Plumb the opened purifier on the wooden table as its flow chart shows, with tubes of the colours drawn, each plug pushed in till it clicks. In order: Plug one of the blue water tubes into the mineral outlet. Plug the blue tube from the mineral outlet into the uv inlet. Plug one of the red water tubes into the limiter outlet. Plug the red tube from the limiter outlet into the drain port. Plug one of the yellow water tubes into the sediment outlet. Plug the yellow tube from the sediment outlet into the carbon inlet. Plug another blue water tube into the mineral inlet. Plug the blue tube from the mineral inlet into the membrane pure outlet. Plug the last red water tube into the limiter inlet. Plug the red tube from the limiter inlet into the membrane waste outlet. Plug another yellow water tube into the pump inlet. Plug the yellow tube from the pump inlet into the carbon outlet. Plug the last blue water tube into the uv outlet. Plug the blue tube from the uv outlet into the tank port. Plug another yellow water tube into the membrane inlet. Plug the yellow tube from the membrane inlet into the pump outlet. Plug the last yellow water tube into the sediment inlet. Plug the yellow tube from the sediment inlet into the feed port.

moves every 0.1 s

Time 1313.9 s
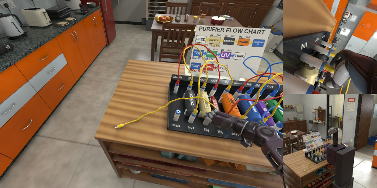C546 R582626342498538593400495499015t513520591i514559591m505537555r492534549l482534544e602596238 E510546

Rt501499500m500500505
Ri500499500m500500504l501499503
Rm500499504r500500502
R499499497
R499497492r500500502l500500502
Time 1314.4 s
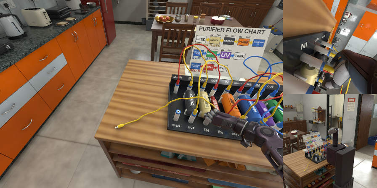C546 R582626341498538593400495499016t514519591i514560591m505536562r492534553l482532549e602596237 E510546

R499493485r500500502
R499490480
R499485477499500501500e508490477
R499480477497501502500e510485477
R499470479493502504500e516471481
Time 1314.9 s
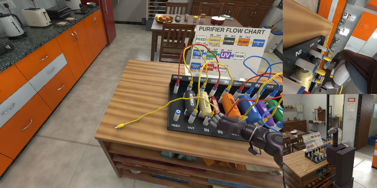C546 R582619331498540592400494500016t514519591i514559591m505536562r492534555l482533550e606590227 E510546

R499461481490502506500e520457486
R499457484488502508500e519451490
R499457485488503508500
R498467489490502506500
R498478493494501504500
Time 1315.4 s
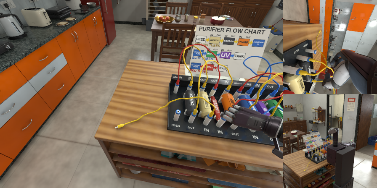C546 R582600322497556583402483508016t514519591i514559591m505536562r492534555l482533550e615567222 E510546

R499489498497500502500
R500496500499500501500
hold
hold
hold
hold
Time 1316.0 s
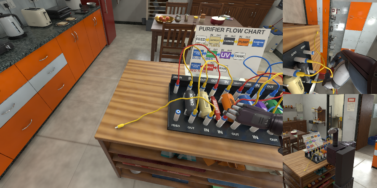C546 R582597322496558581402481508016t514519591i514559591m505536562r492534555l482533550e615564221 E510546

R496500503499501501500t500501500
R492500507496501502500
R486499513493502504500
R479499518489504506500
R473499522487505508500
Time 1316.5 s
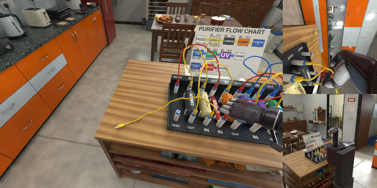C546 R577598326495566575404477514015t514520591i514559591m505536562r492534555l482533550e614569228 E510546

R469498524485506508500
R466497524484507509500
R464497522484507509500
R463498520484507509500
R462498518484508508500
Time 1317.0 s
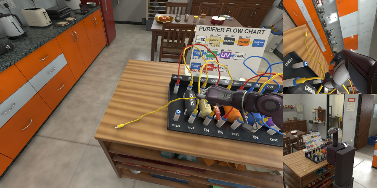C546 R560597337490583555411469532015t514520591i514559591m505536562r492534555l482533550e609576247 E510546

R459498517484508508500
R458498515485508508500
R457499513485509508500
R455499511484509507500
R454499508484509507500
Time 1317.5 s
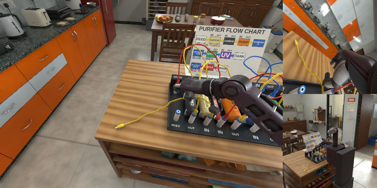C546 R538597344485594531421470554015t514520591i514559591m505536562r492534555l482533550e599580267 E510546

R454499506485510507500
R453499504485511507500e475500529
R452499503485511506500
R452500500486511506500
R450501498486511506500
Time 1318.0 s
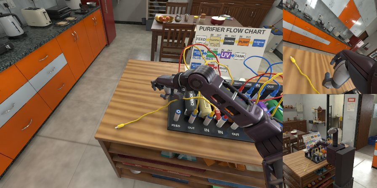C546 R514597346477597508437479575015t514520591i514559591m505536562r492534555l482533550e585580282 E510546

R450505496486511506500
R451510494486511505500
R455520492487511504500
R458529491488510504500
R464539491490509503500
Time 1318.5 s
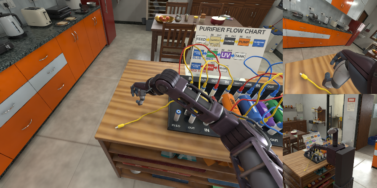C546 R490605343468594489454495589015t514520591i514559591m505536562r492534555l482533550e567586290 E510546

R471544492492507502500
R480545494495505502500
R488543495497503501500
R493540497499502501500
R496535498
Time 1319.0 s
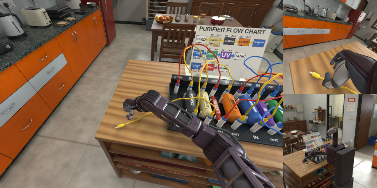C546 R480628340464592483462502592015t514520591i514559591m505536562r492534555l482533550e558598286 E510546

R498529499
R499523499e499506496
R499516499
R500510500
hold
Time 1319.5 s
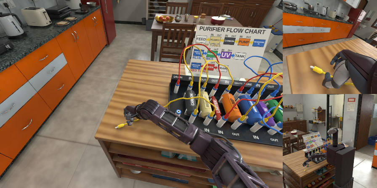C546 R480639340464592483462502592015t514520591i514559591m505536562r492534555l482533550e557601283 E510546

hold
hold
hold
R495505498499499502500
R490511496498499504500
R486516494497499506500
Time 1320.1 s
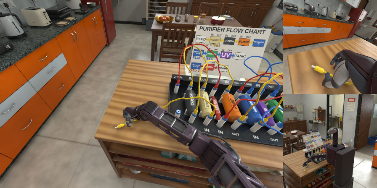C546 R478640339462591482461502592015t514520591i514559591m505536562r492534555l482533550e556602283 E510546

R485518494497498507500
R486517495498498506500
R490515496499499503500
R494511497
R496507498
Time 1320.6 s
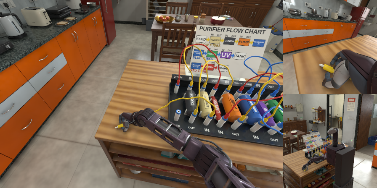C546 R472649337455587478459502591015t514520591i514559591m505536562r492534555l482533550e551606281 E510546

hold
hold
hold
Rt501504500i501495500
hold
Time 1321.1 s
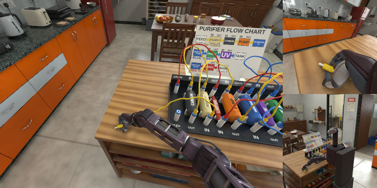C546 R472650337455587478459502591014t514520591i514559591m505536562r492534555l482533550e551606280 E510546

hold
Rt500502500i500495500
Rt500502500
Rt499498500i500495500
Rt500496500i501495500
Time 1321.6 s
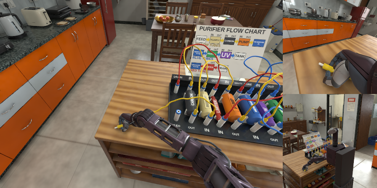C546 R472650337455587478459502591007t514524591i515551592m505536562r492534555l482533550e551606280 E510546

Ri501495500
R499499500t500503499i500497499
R499496500t501513495i501491494m500500498r500500498l500500498
R499490500t502521490i503486489m500500497l501500498
R499483499t503522489i504483488r500500497
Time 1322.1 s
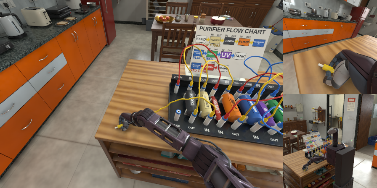C546 R472648337455587478459502591003t514526590i516547590m505536560r492534554l482533549e551606281 E510546

R499480499m500500497l501501498
R499481499r500500498
R499486500m500500497r500500498l500500498
Rr500500498l500500498
hold
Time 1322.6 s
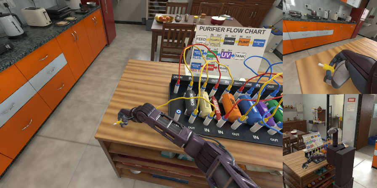C546 R471641337455587478459502591002t514527590i516547591m505536556r492534551l482533546e553604282 E510546

R500499499m500500497r500500498l500500498
hold
hold
Rm500501499r500501499l500501499
R500499500
R501496500502499499500
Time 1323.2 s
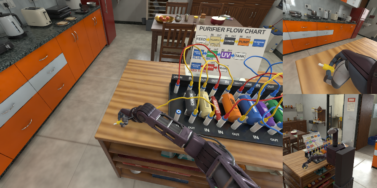C546 R472640337455587478459502591003t515527590i516547591m505537553r492534548l482534544e553604282 E510546

R503490499506498498500
R505484499510496496500r499501499l500501499
R507479499513495495500
R508475499515494493500
R509475499516494492500
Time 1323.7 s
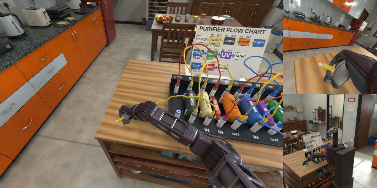C546 R475632337463593492452489587003t515527590i516547591m505537553r491535547l482535543e558601283 E510546

R509476499517494491500
R510477499516494491500
R511478499516494490500
R513479499516494489500
R515481499515495489500e515486503
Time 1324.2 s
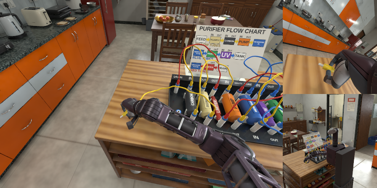C546 R482620338479596517440474576003t515527590i516547591m505537553r491535547l482535543e565597284 E510546

R516482499515496488500e515485503
R517484499514496488500
R518486498514496487500
R518486498514496486500
R519488498513497485500
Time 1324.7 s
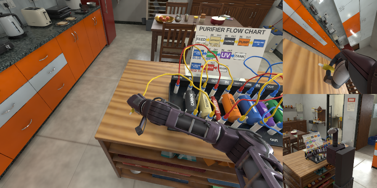C546 R492612338498591541428470563003t515527590i516547591m505537553r491535547l482535543e573590285 E510546

R520488499512497485500
R520489499511497486500
R519489499510498488500
R516491499508499490500
R512493499505499493500
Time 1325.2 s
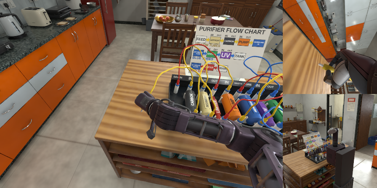C546 R503606338516580558420476555003t515527590i516547591m505537553r491535547l482535543e579585284 E510546

R507496499
hold
R499499500500500499500
hold
hold
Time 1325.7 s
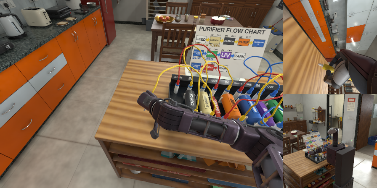C546 R505605338518578559418478554003t515527590i516547591m505537553r491535547l482535543e581584283 E510546

B496498500
B486491501
B473481502
B464474503
B463474503
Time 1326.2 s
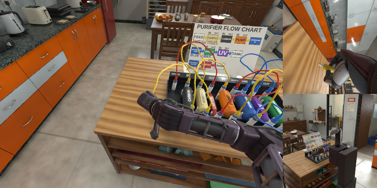C546 R505605338518578559418479554003t515527590i516547591m505537553r491535547l482535543e581584282 E510546

B469479502
B482488501
hold
hold
hold
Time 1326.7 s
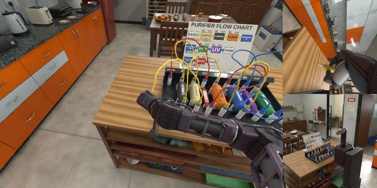C546 R505605339518578559418478554003t515527590i516547591m505537553r491535547l482535543e580584284 E510546

hold
hold
hold
hold
hold
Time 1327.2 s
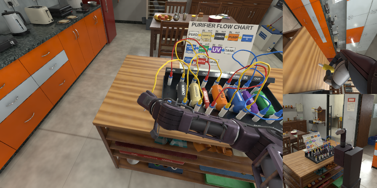C546 R505605339518578559418478554003t515527590i516547591m505537553r491535547l482535543e581584284 E510546

hold
hold
hold
hold
R503500502501500499500
R508501506502500497500
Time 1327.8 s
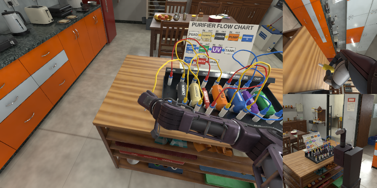C546 R506605339519578560418479553003t515527590i516547591m505537553r491535547l482535543e581584283 E510546

R517503513504500494500
R525505518505499492500
R533506523506499489500
R537508527507499488500
R537510530507500489500
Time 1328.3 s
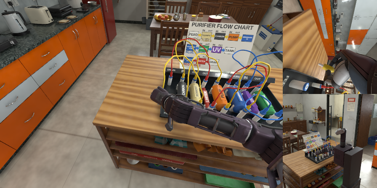C546 R522608351530567568415488551003t515527590i516547591m505537553r491535547l482535543e587580280 E510546

R535512531505500491500
R531516530503500494500
R526518530502500497500
R520518526e497500503
R513515521
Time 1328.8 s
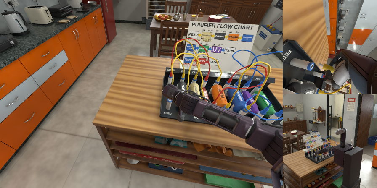C546 R537617367536562570414492550003t514527590i516547591m505537553r491535547l482535543e589579279 E510546

R507510514
R503506506
hold
R499500500
hold
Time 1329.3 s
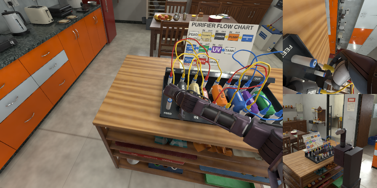C546 R538619370535562570414492550003t514527590i516547591m505537553r491535547l482535543e588580280 E510546

hold
R499499499
hold
hold
R499498498
hold
R499499499
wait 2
